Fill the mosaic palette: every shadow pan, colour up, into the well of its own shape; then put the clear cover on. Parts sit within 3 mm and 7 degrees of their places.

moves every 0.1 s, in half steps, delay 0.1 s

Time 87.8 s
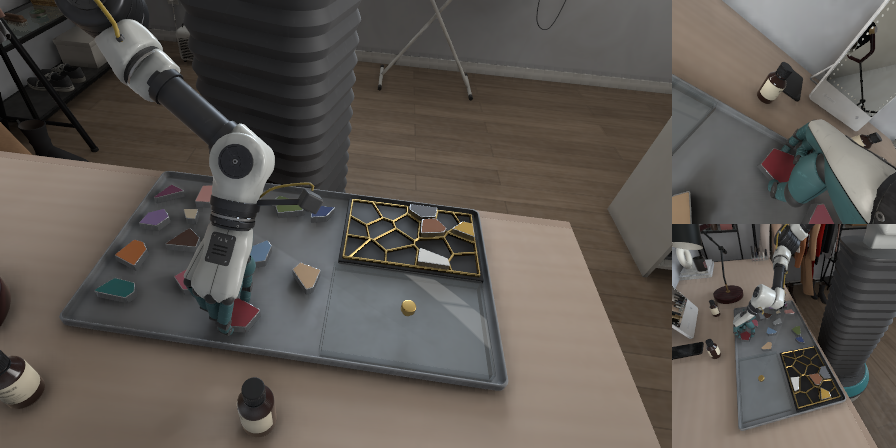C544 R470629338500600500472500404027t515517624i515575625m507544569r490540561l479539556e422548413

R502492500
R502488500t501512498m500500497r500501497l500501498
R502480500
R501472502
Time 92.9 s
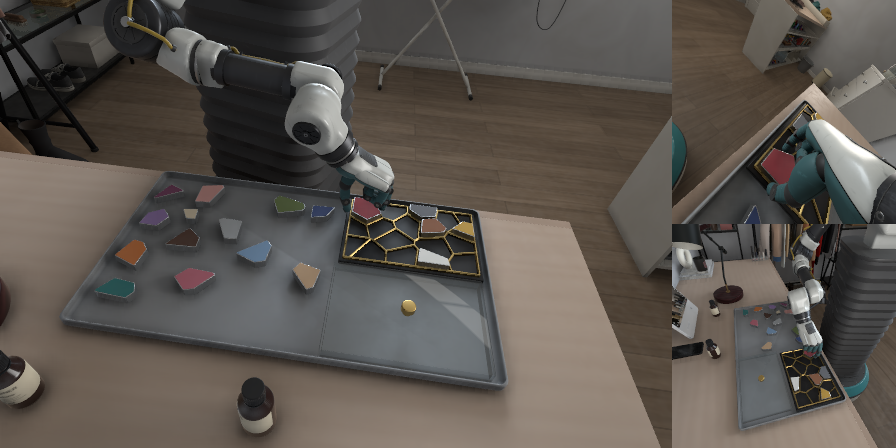C544 R521627397500600500599500510035t515512625i514580626m507545563r490543556l478542551e428562427

Rm500498507r500499504l500498503
Rt500501500m500500506r500497504l501498505
Rm500501505r500498504l500500503
Rl500500503
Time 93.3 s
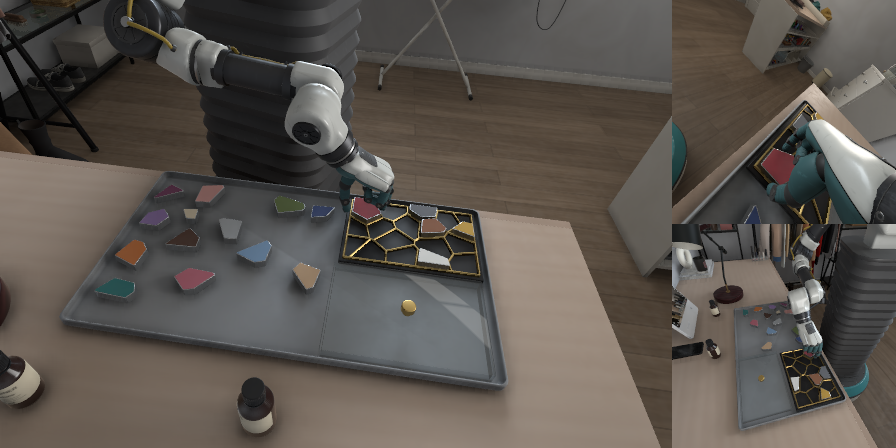C544 R521627397500600500599500510034t515512625i514580626m507543571r490540561l478539556e428562427

Rl500500502
Rr500500502
Rl501500501
Rr500501501l501500501
Rr500501501
R504498501
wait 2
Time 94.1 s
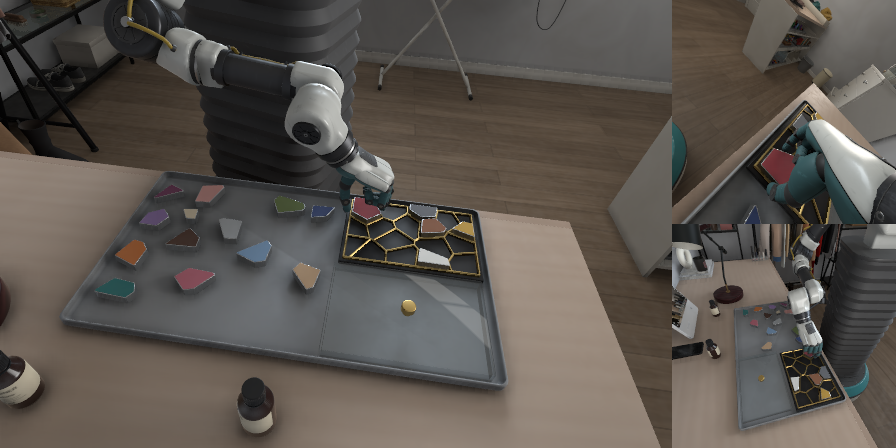C544 R521627397500600500599500510034t515513625i514580626m507544574r490540566l479539559e429562427

hold
R501492502
R501484502
R501476502
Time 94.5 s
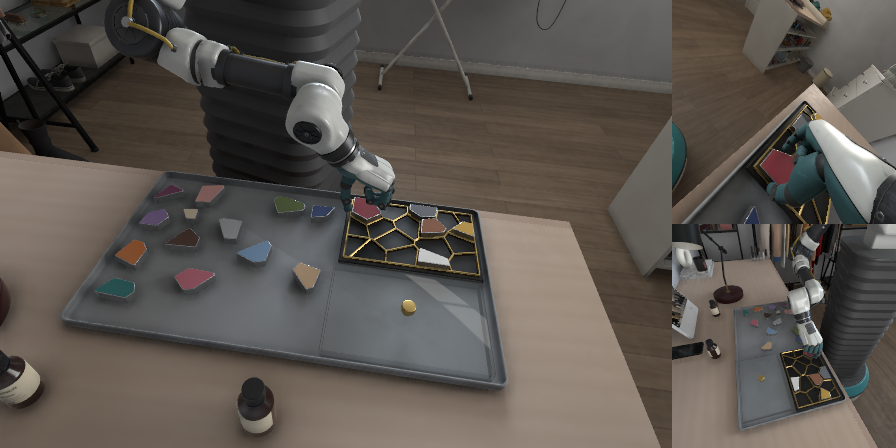C544 R522626397500600500599500510034t515513625i514580626m507544574r490540566l479539559e429562427

R500474500500498500500i500499500
R493470496500490500500t501505499i501494499r500500499
R484470490500478500500t501500500i500499500r499500500
R471472483500466500500t501505500i501495500r500500499
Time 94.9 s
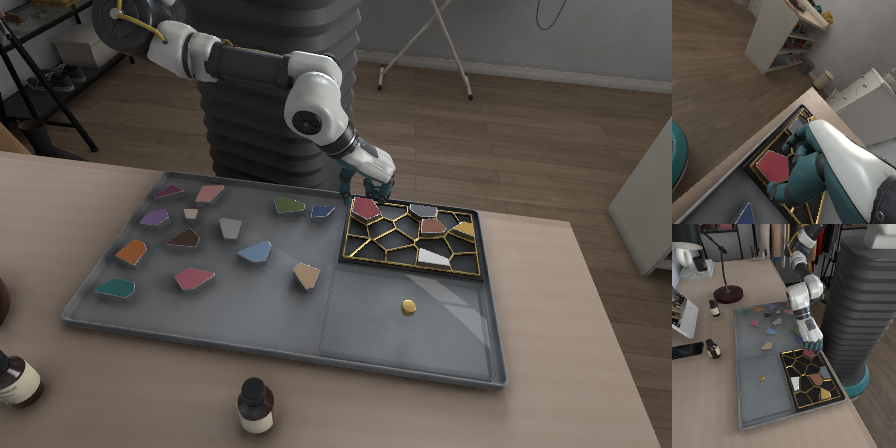C544 R521621396500600500599500514030t515515624i515577625m507544574r490540566l479539559e426559424

R460480478500456500500t500500501i500502500r500500501
R451486472500444500500t499500500
R446490468502438500500
R447492466502436500500
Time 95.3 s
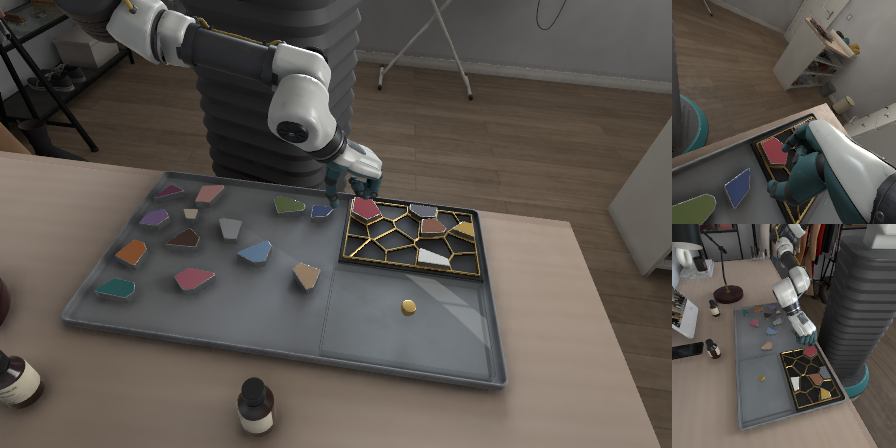C544 R512618391500600499589500545030t515516625i515578625m507544574r490540566l479539559e423544408

R447492466502438500500
R446494468500436500500
R444496468500436500500
R444498468500436500500
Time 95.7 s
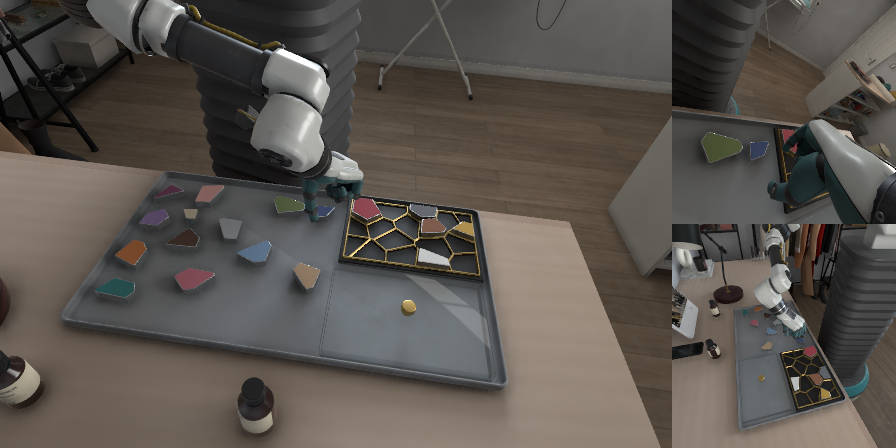C544 R501617384500600500563500578031t515515624i515578625m507544574r490540566l479539559e426535399

R443498465502436500500
R443498465501434502500
R442498467500434502500
R444498468500436502500
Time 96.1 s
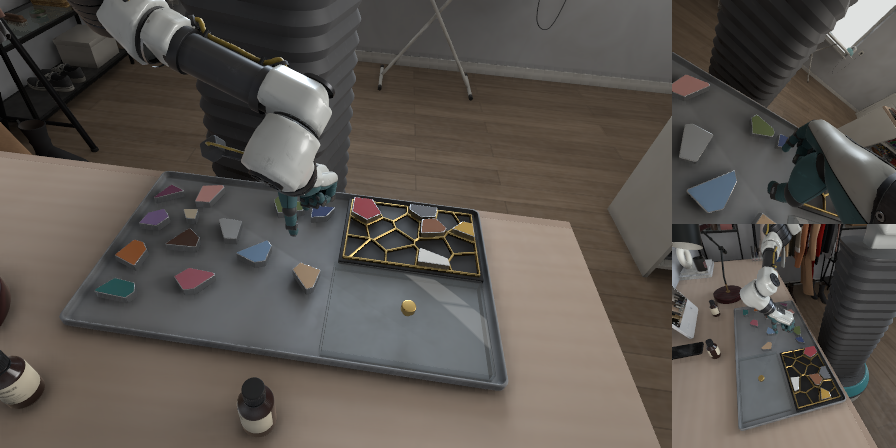C544 R490617377501600501524499597031t515515624i515578625m507544574r490540566l479539559e430537398

R444498468500436502500
R449502471500442502500
R455510474500448502500
R464520481498458501500
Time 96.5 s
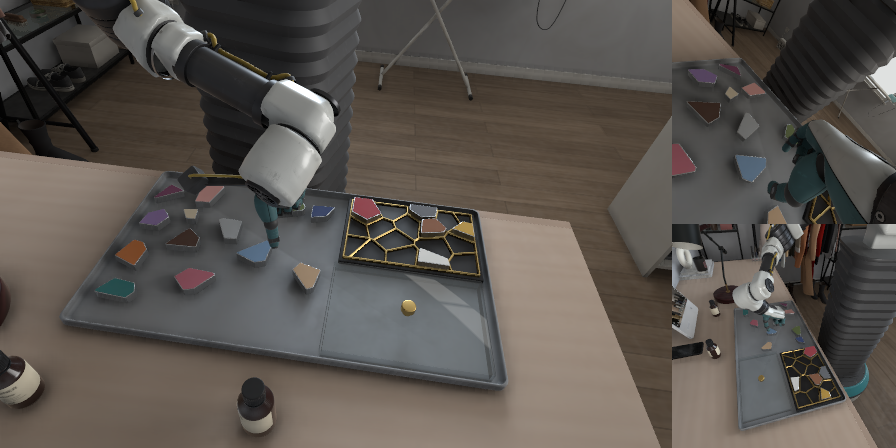C544 R480618371500600501484499599031t515515624i515578625m507544574r490540566l479539559e435541399

R473528485498468501500
R482528491498480501500
R491522496500488500500
R496510499
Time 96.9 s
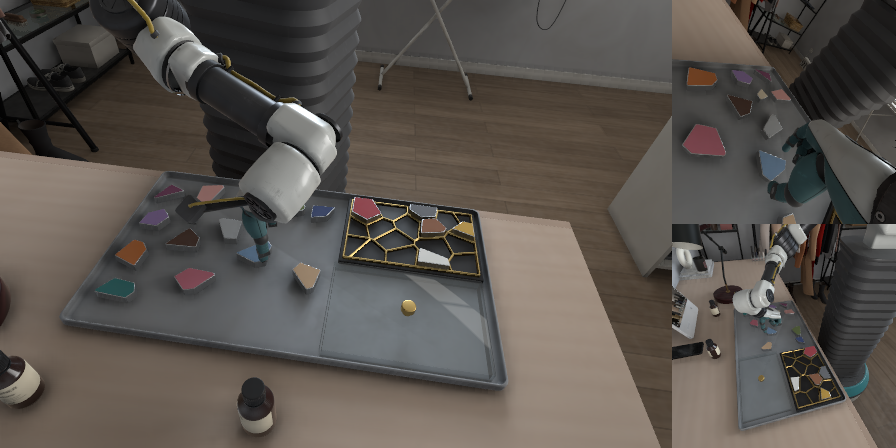C544 R474623368500600500465500594031t515515624i515578625m507544574r490540566l479539559e439547402

R500502500
hold
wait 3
R499508504
R499518504498500501500
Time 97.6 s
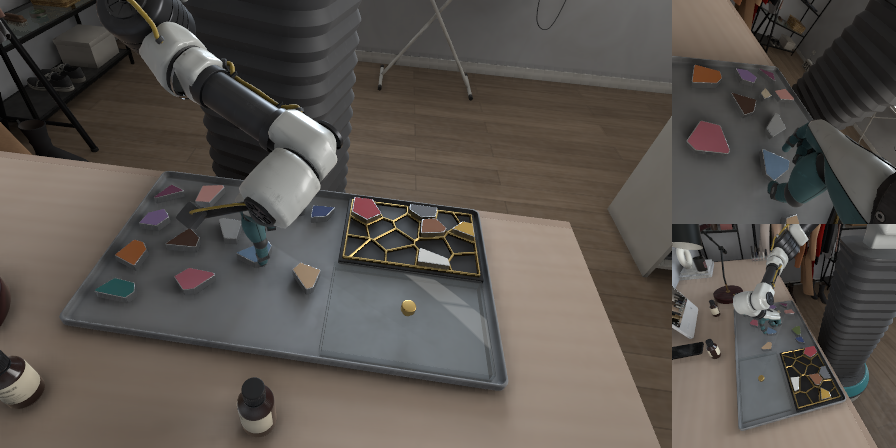C544 R474624368500600500463500593031t515515624i515578625m507544574r490540566l479539559e440549403

R499520504
R501516502
R501508502
R501504502
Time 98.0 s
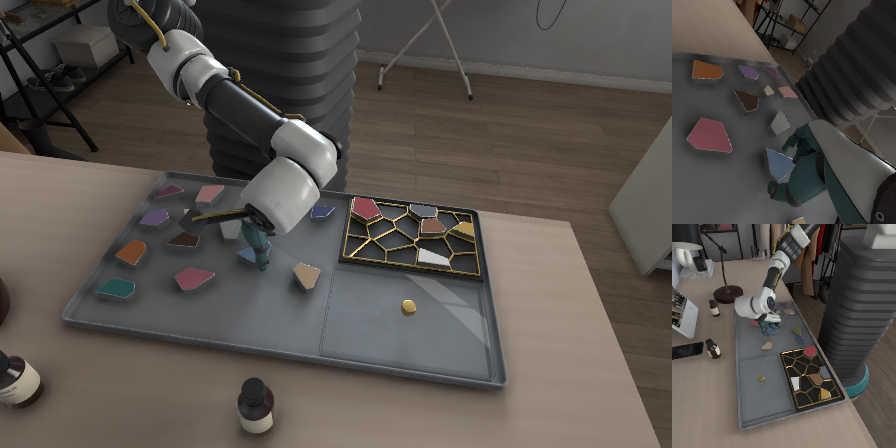C544 R474628368500600500464500593031t515515624i515578625m507544574r490540566l479539559e442551405

hold
hold
hold
Rt500505500i500495500
hold
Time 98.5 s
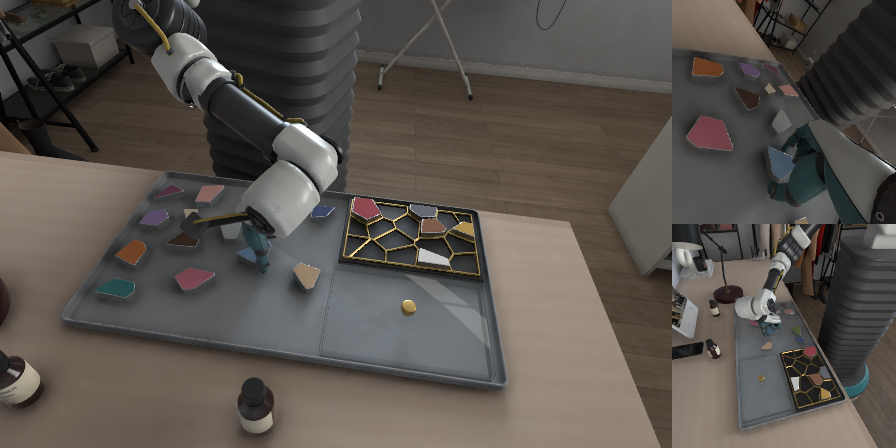C544 R474629368500600500463500593031t515515624i515578625m507544574r490540566l479539559e443552405

Rt500505500
Rt500505500i500496500
Ri500496500
Rt500501500i500499500
Rt501504499i501497499r500500499
Rt501508498i501493499m500500498r500500497l500500498
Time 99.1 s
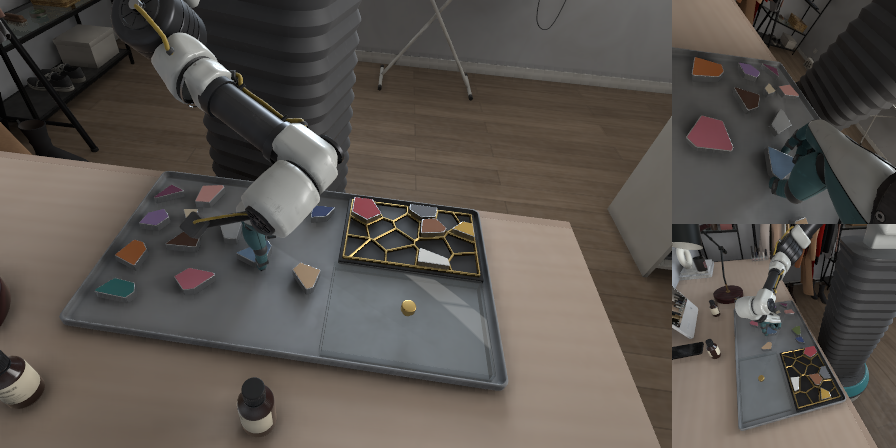C544 R474629368500600499463500593023t515521625i515573625m507544574r490540566l479539559e443552405

Rt501511497i501489498m500500497
Rt501510498m500500497r500500497l501500497
Rt500510498i501489498m500500497r500500497
Rm500500497r500500497l501501498
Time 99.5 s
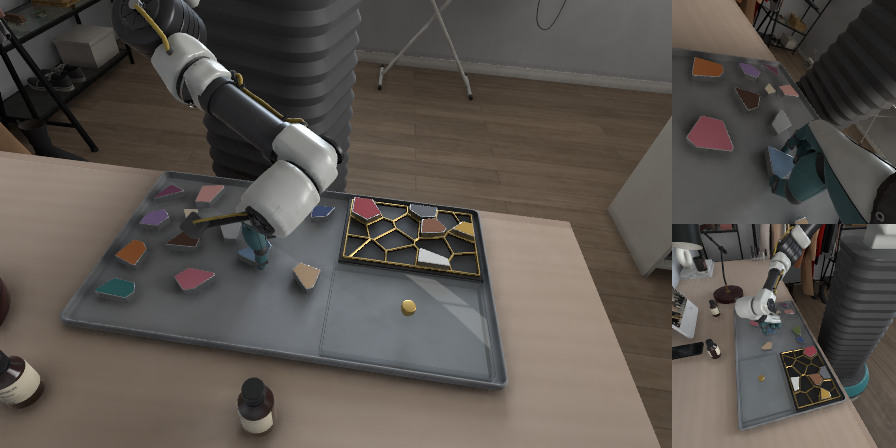C544 R474629368500600499463500593020t515523624i515572625m507544571r490540563l479539557e443552405

Rm500500497r500500497l500500498
Rm500500497r500500497l500500498
hold
Rm500500497r500501497l500501498
hold
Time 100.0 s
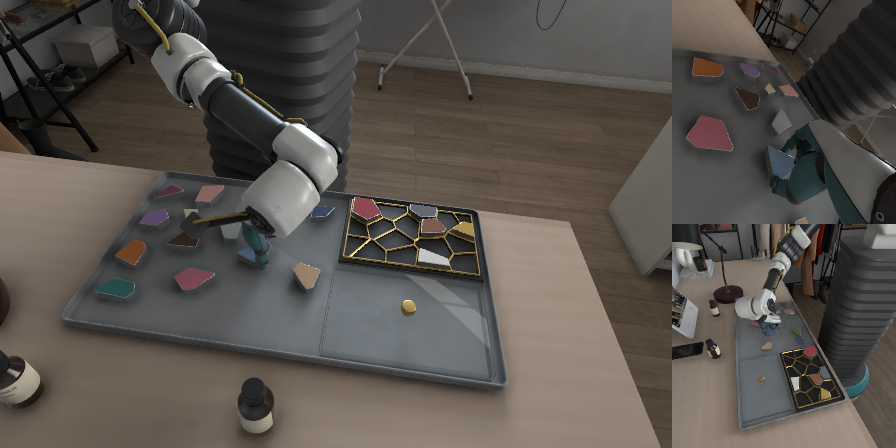C544 R474629368500600499463500593020t515523624i515572625m507544567r490540559l479540554e443552405

Rm500500497l500501498
R500494502
Rm500501498r500501499l500501499
hold
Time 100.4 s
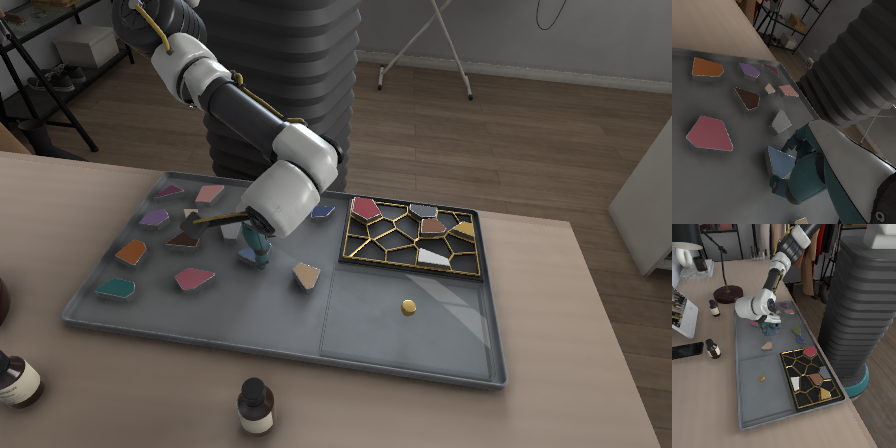C544 R474629368500600500463500593020t515523624i515572625m507544563r490540557l478541552e443552405

hold
R501490502t501510498r499502499
R501484502
R501474502
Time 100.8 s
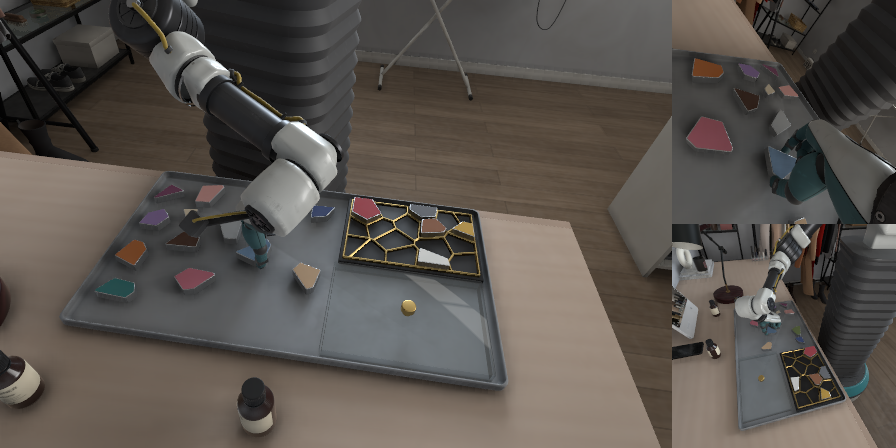C544 R474628368500600499464500593021t515522624i515572625m507545562r490542556l478542551e442551405

R503468505
R514460510500504500500
R531458516500510500500
R552460525500518500500
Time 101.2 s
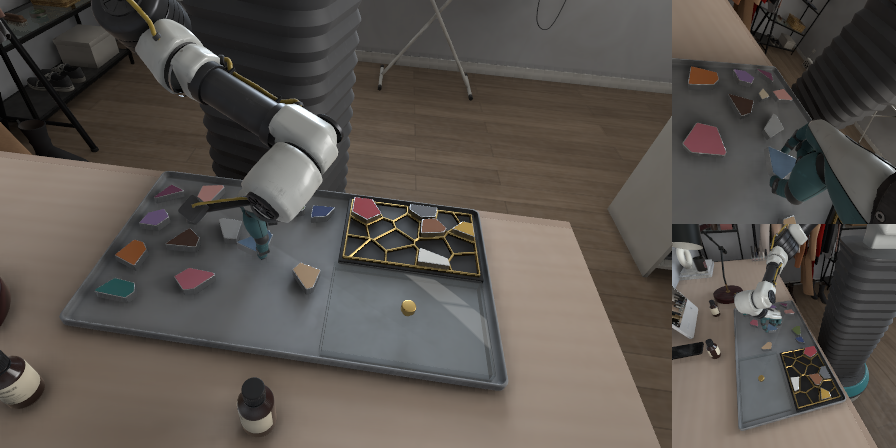C544 R475622369500600499465501594021t515522624i515572625m507545562r490543556l478542551e439548403

R568470533502524500500
R583478541500528498500
R590486545500530498500
R593490548500530500500
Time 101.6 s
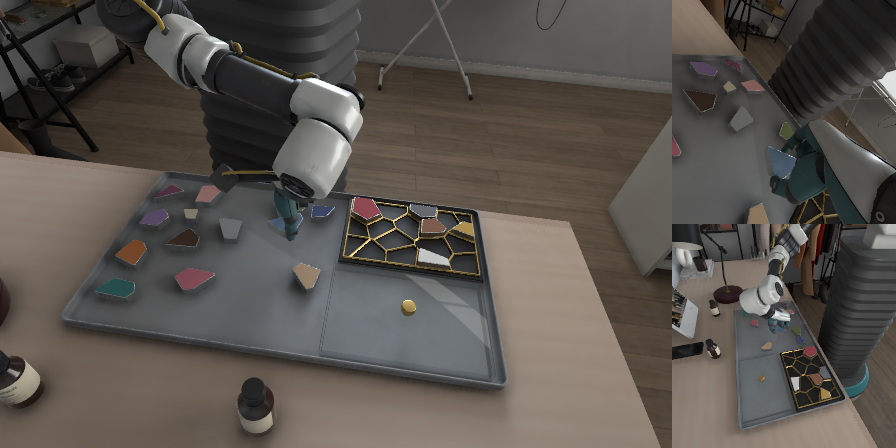C544 R489617375500600499480501598021t515522624i515572625m507545562r490543556l478542551e440548402

R596494546500532500500
R596496546500532500500
R596498546500532498500
R596498546500532498500
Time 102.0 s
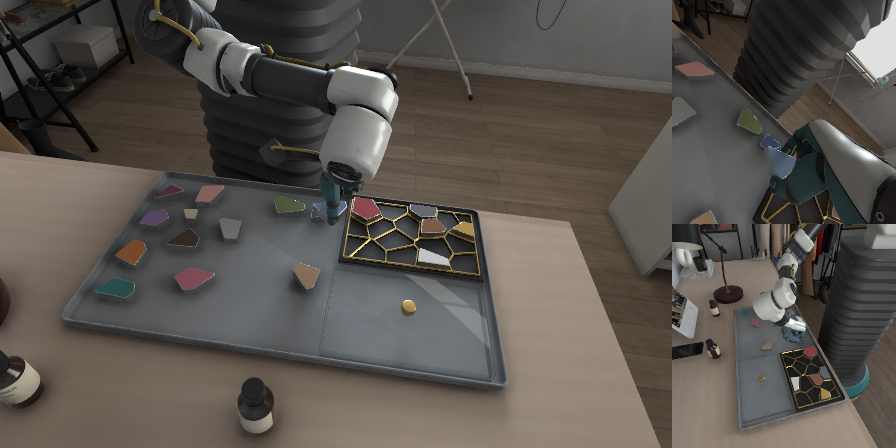C544 R507617384499600500502500600021t515522624i515572625m507545562r490543556l478542551e449555407

R594498546500532498500
R586500542500528500500
R575506537500524500500
R558514531500520500500
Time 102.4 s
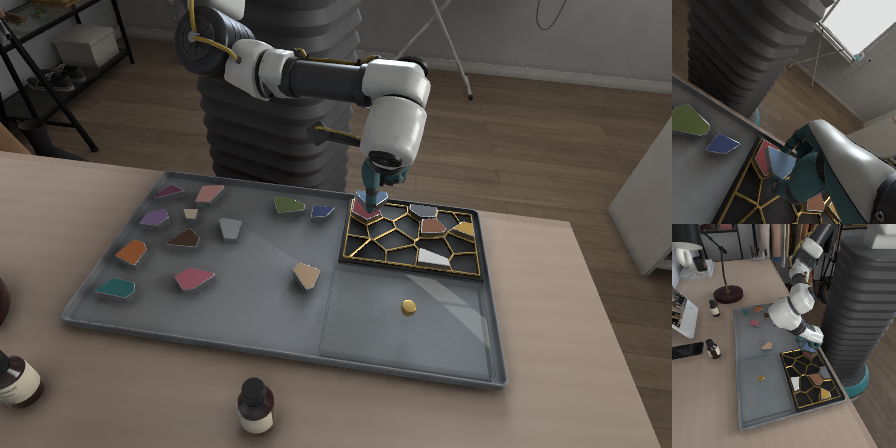C544 R525617392500600500522500598021t515522624i515572625m507545562r490543556l478542551e459562413

R544518523499516498500
R529516515499510498500
R518512511500506500500
R509506506
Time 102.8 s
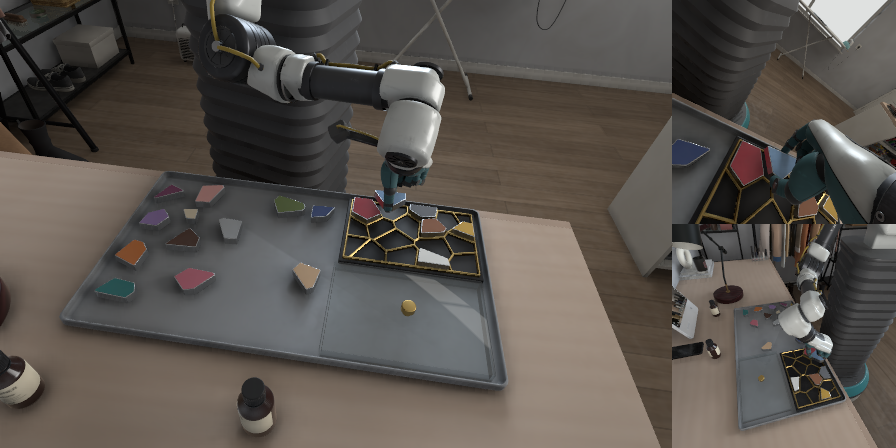C544 R533621396500600500531500595021t515522624i515572625m507545562r490543556l478542551e466565419

hold
R500498502498500500500
hold
hold
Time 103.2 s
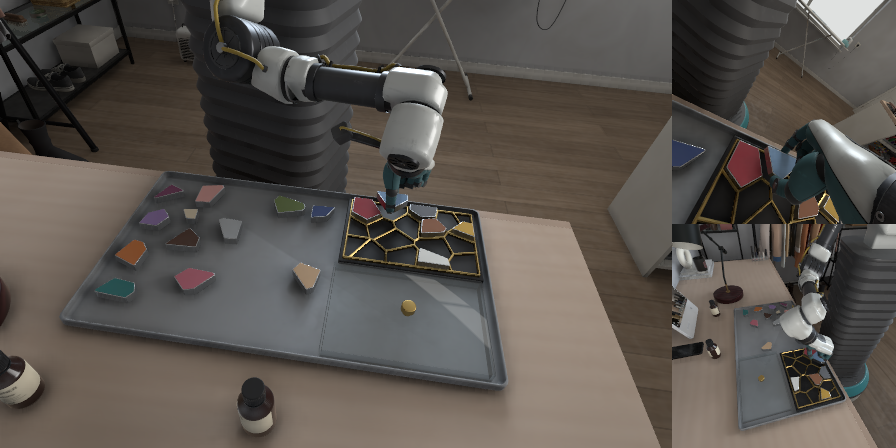C544 R534622396500600500532500595021t515522624i515572625m507545562r490543556l478542551e467566419

R500506502500502498500
R498514500
R498518500498502500500
R500516502
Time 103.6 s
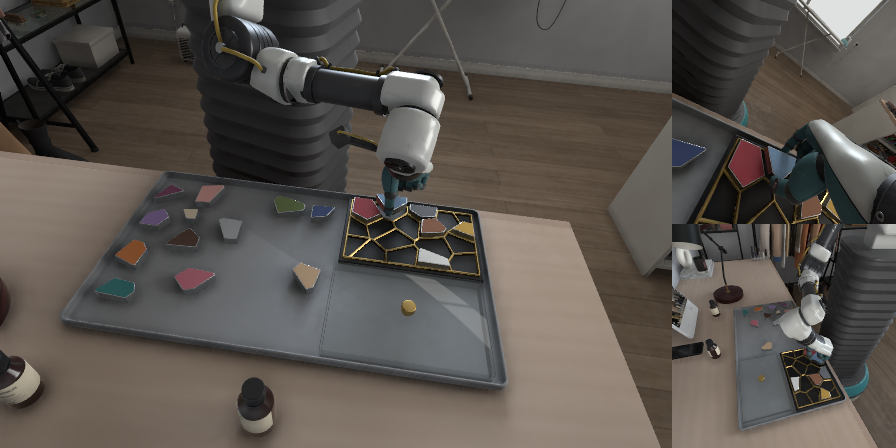C544 R534624396501600500533500594021t515522624i515572625m507545562r490543556l478542551e467566420

R501512502
R501506504
R501502502
R500500502t501508499i501492499
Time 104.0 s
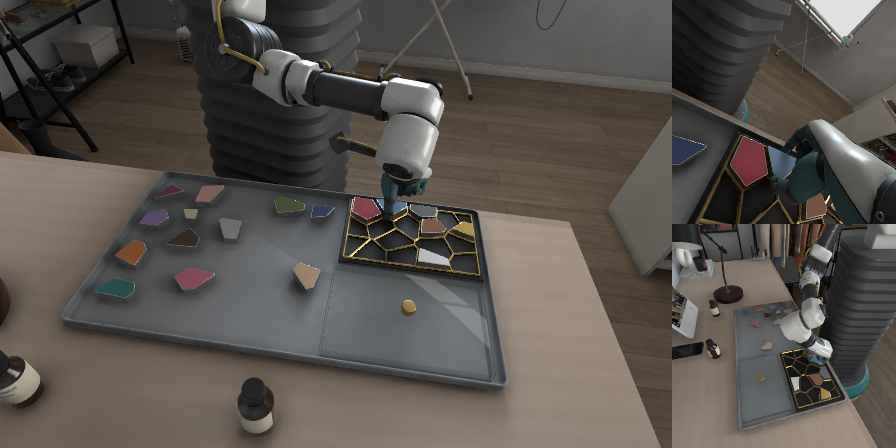C544 R534626396501600499533501594021t515522624i515572625m507545562r490543556l478542551e468566421

Rt500503500i500497500
Rt500499500i500501500
Rt500497500i500503500
hold
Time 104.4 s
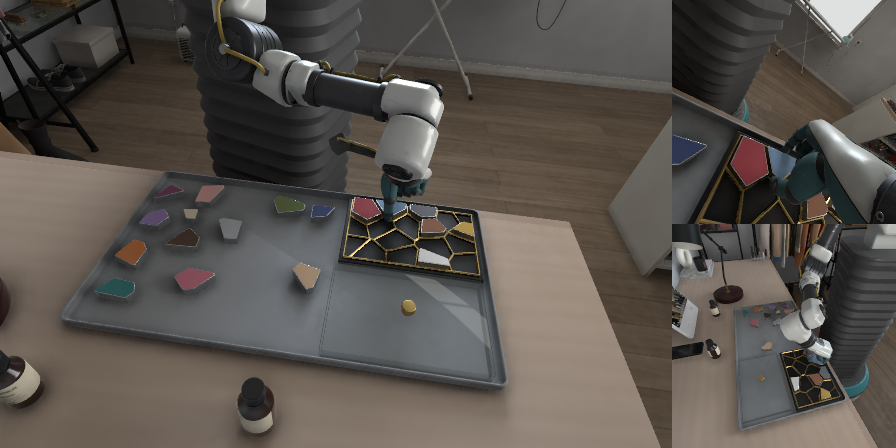C544 R534627396501600499533501594023t515521624i515573625m507545562r490543556l478542551e468566421

hold
Rt500498500m500499504r500499502l500499501
Ri500501500m500499506r500498506l501498505
Rm500500506r500499505l500499503
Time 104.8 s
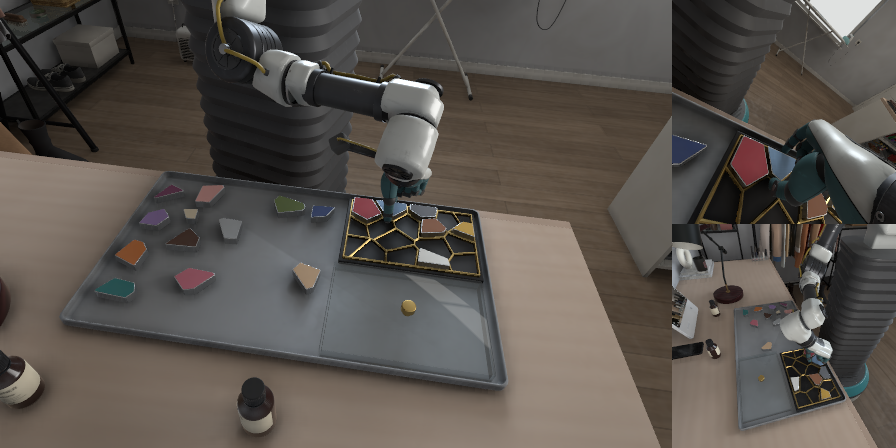C544 R534627396501600499533501594026t515519624i515575625m507544564r490542557l478541552e468566421

Rm500500506r500499503l501498504
Rm500500505r500500502l501498503
Rm499499505r500500502
Rr500500502l500500502
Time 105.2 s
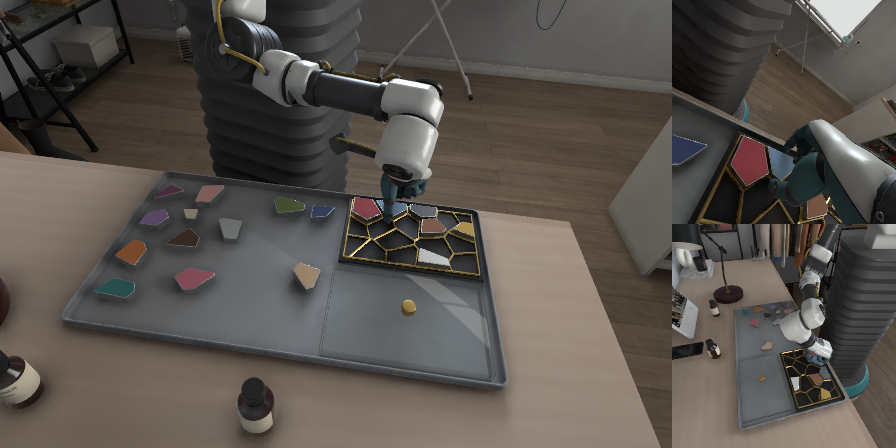C544 R534627396501600499533501594027t515518624i515576625m507544572r490541562l479538557e468566421

Rr500500502
R500494502r500500502l500500501
R500488502r500500502l500500501
R500480502
R500474502
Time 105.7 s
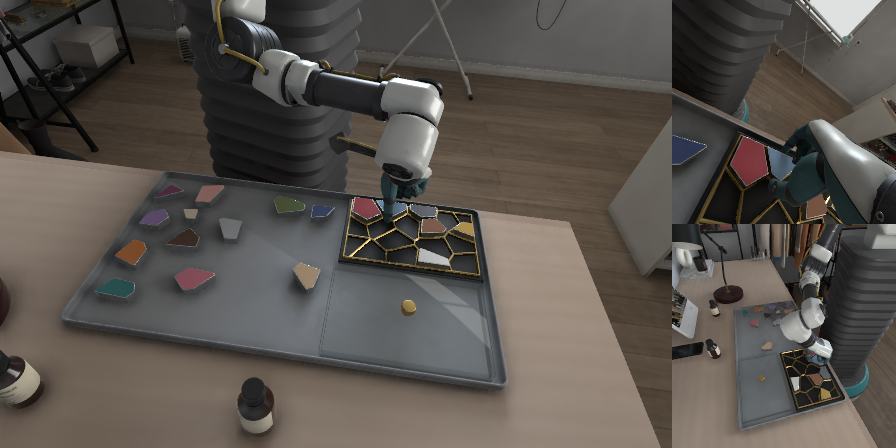C544 R534626396501600499533501594027t515518624i515576625m506543574r490541565l478538559e468566421

R497470503500506500500t501499500i500501500
R490466506500514500500
R479466511500526500500t500499500
R467470517500540500500
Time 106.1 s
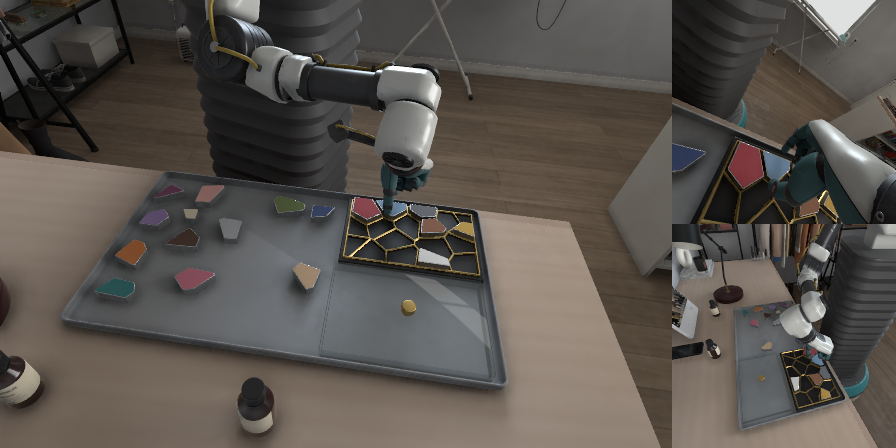C544 R533621396501600499537501593027t515517624i515577625m506543574r490541565l478539559e464566419

R460478519500550500500
R455484522502558499500
R453490523502562499500
R451494525500564500500
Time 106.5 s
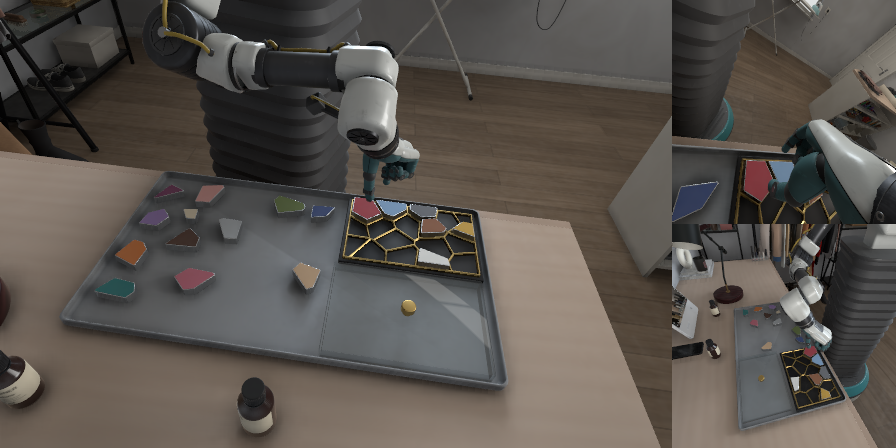C544 R526617399500600499564501577028t515517624i515577625m506543574r490541565l478539559e443561416

R453498525500564500500
R453498525500564500500
R457498522500560498500
R462498521500554498500
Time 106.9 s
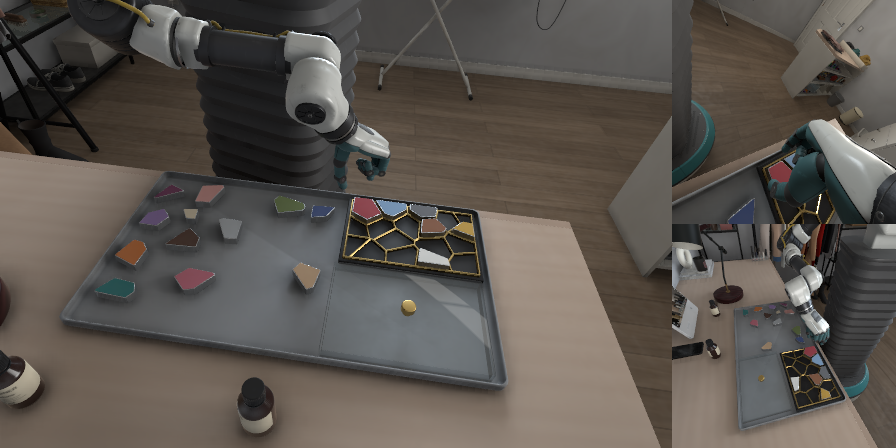C544 R516616404499600499590501543028t515517624i515577625m506543574r490541565l478539559e422550416

R469498517500546498500
R474498514500536500500
R483498510500526500500
R490498506500516500500
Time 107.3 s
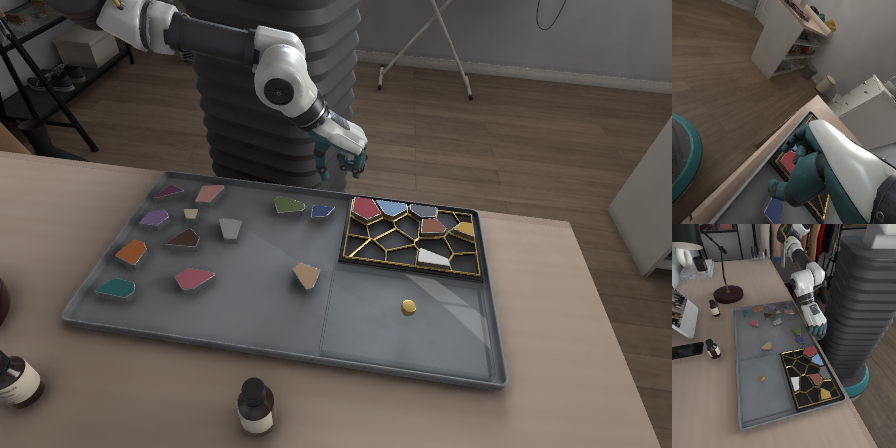C544 R509616407500600500599500513028t515517624i515577625m506543574r490541565l478539559e411545421

R495498503500510500500
R500500502
hold
hold
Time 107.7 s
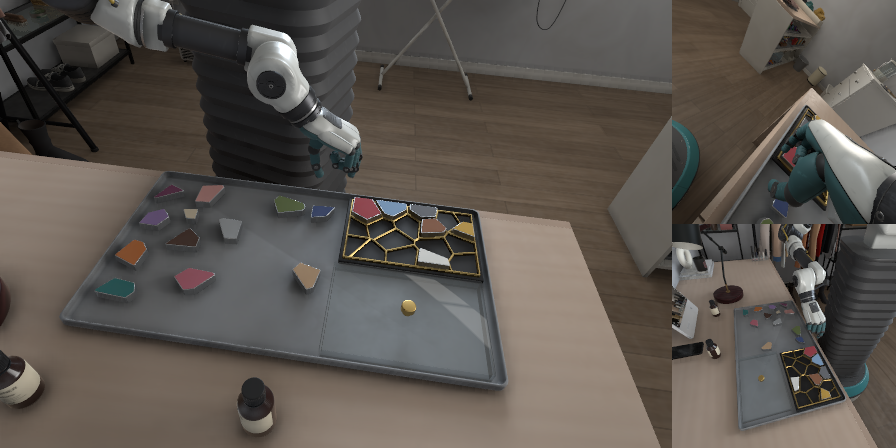C544 R507616408501600500600499504028t515517624i515577625m506543574r490541565l478539559e409545424

hold
hold
hold
R504500501
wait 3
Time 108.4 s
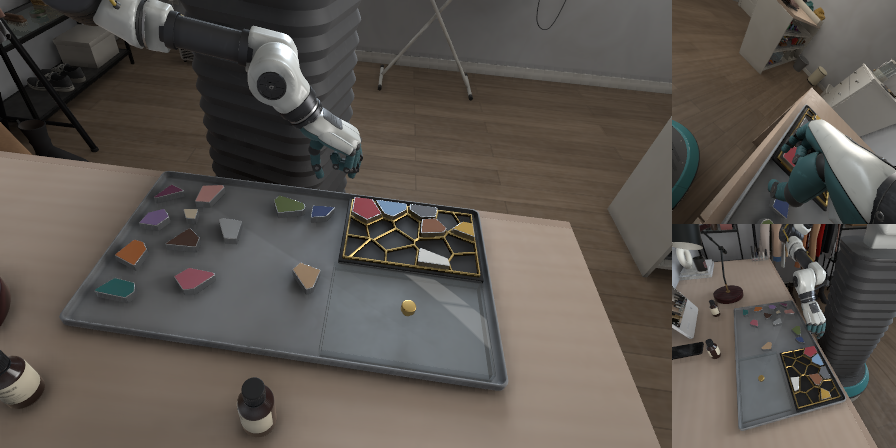C544 R507616408501600500600499505028t515517624i515577625m506543574r490541565l478539559e409545424

B498499499
B492496494
B484491488
R496496501500500500500 B475487482
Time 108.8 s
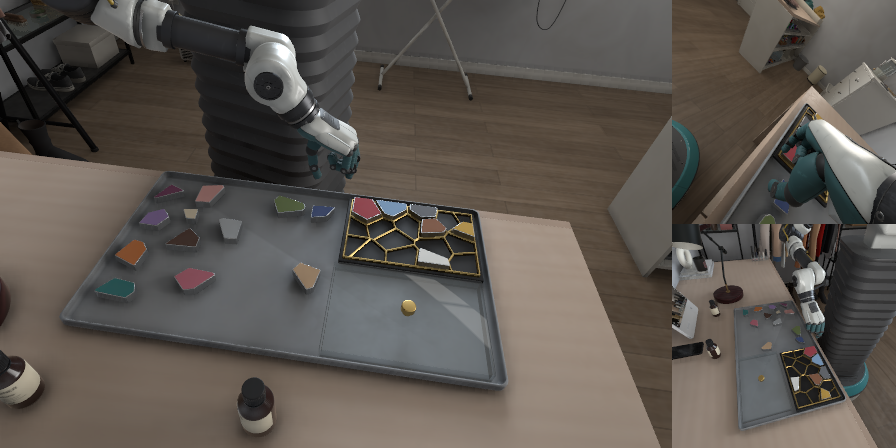C544 R505617407500600500600500503028t515517624i515577625m506543574r490541565l478539559e407545425

R494496501 B468484476
B463482472
B461480470
B459479469
